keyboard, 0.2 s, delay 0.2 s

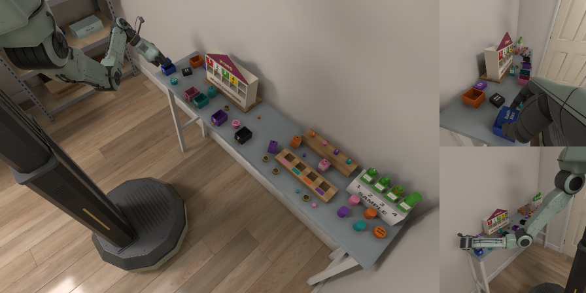R -313 928 1165, 40 86 31, 62 0 -79, 20, tips 20 29 149, 21 82 150, 8 54 76, -14 52 67. Base. Camera 1008, -2 83 55, 100 2 0

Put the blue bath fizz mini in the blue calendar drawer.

> d3 f4 w1 e1 x16
